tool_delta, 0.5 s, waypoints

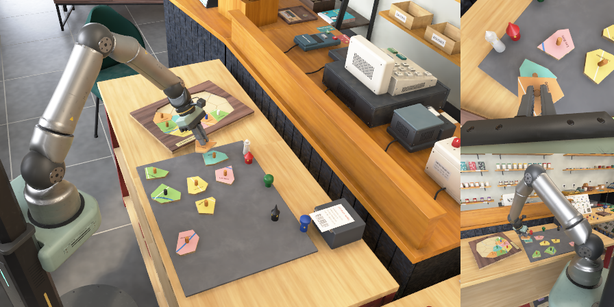R -82 1052 1305, 45 86 -25, -47 -1 -88, 10. Base. Camera 1134, 1 65 76, 100 -1 0

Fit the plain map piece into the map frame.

R465326475536500441490 B500500500
